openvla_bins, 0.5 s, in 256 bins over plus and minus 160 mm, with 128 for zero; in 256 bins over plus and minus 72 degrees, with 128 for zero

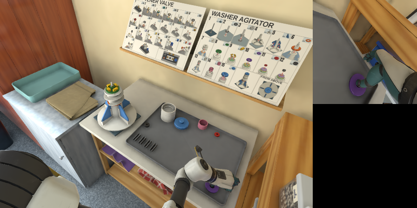R 298 360 785, 20 72 67, 98 -15 -14, 74, tips 15 2 124, 24 91 125, 7 92 125, -10 40 67, -21 39 60. Base. Camera 820, 3 -73 -68

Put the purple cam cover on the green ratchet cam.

105 121 119 128 111 137 197 128 128 128 128 128 128 128 128 128 128 128 128 128 128 128 128 128 128
